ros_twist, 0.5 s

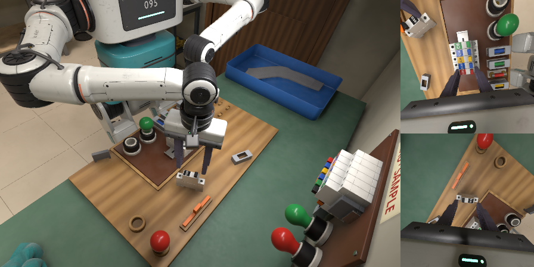R 537 -186 114, 0 0 -100, -86 -51 0, 57. L 411 -57 84, 0 0 -100, -99 -10 0, 44. Base. Camera 765 -440 613, -43 52 -74, 71 70 8

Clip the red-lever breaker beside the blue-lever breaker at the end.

right_twist: {linear: {x: -0.001, y: -0.001, z: -0.064}, angular: {x: 0.00, y: 0.00, z: 0.00}}
right_gripper: {position: 0.057}
left_twist: {linear: {x: 0.000, y: 0.001, z: 0.029}, angular: {x: 0.00, y: 0.00, z: 0.00}}
left_gripper: {position: 0.034}
cmd_vel: {linear: {x: 0.000, y: 0.000}, angular: {z: 0.000}}
